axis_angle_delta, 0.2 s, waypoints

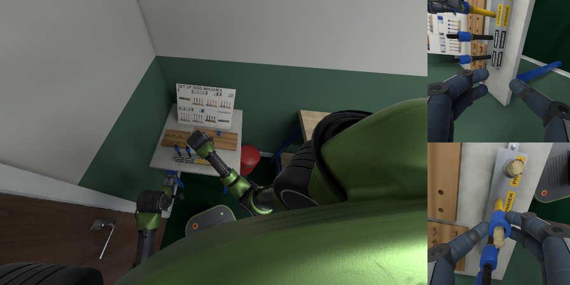R 490 -94 162, 1 1 -100, -98 21 -1, 19, tips 0 -19 145, 12 16 146, -12 17 147. L 350 93 193, 67 -33 -66, -60 29 -75, 26, tips 0 22 145, 12 -21 147, -12 -21 147. Base. Head -22 60. Camera 93 -25 924, 46 -19 -86, -38 -92 0

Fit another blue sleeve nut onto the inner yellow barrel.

right position: 0.0 0.1 -0.8; rotation: 0.38 -0.93 0.04 0.2; gripper: 0.4; thumb: 0.0 1.0 -0.3; index: 0.0 -0.7 -0.2; middle: 0.0 -1.0 -0.3
left position: 0.0 0.0 0.0; gripper: 2.6; thumb: 0.0 0.0 0.0; index: 0.0 0.0 0.0; middle: 0.0 0.0 0.0
base: 0.0 0.0 0.0
head: 0.2 -0.1
